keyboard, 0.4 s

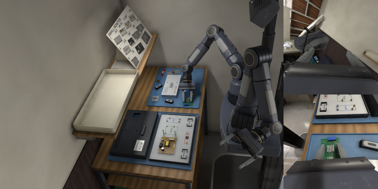R 93 1345 1450, -12 70 -70, -99 0 16, 40. L 207 998 706, -87 7 -48, -47 -35 81, 110. Base. Camera 1370, -11 65 76, 98 17 0

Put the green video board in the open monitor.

R> x40
